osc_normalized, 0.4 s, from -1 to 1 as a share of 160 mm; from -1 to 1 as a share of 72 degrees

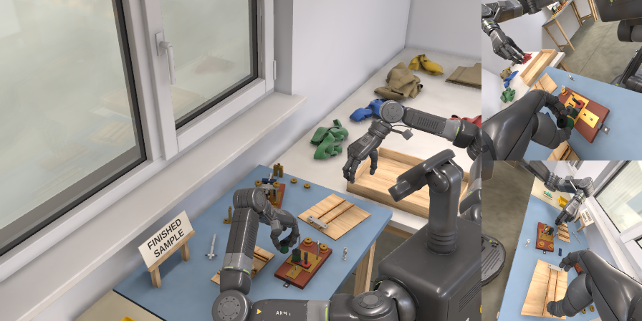R 448 -266 190, 0 0 -100, 26 96 0, 69, tips 15 5 125, 24 88 125, 6 89 125, -10 40 66, -22 39 59. L 454 83 109, 1 0 -100, 21 98 0, 20, tips 15 -29 124, 24 -64 125, 6 -65 125, -10 -43 56, -22 -41 51. Base. Camera -361 931 1167, 64 -54 -54, -67 -75 -4

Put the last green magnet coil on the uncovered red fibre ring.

[0.000, -0.002, 0.000, 0.000, 0.000, 0.000, -0.44, 0.000, 0.000, 0.000, 0.000, 0.000, 0.000, 0.000, 0.000, 0.000, 0.000, 0.000, 0.000, 0.000, 0.000, 0.000, -0.198, -0.217, 0.071, 0.000, 0.003, -0.205, 0.88, 0.000, 0.000, 0.000, 0.000, 0.000, 0.000, 0.000, 0.000, 0.000, 0.000, 0.000, 0.000, 0.000, 0.000, 0.000, 0.000, 0.000, 0.000]
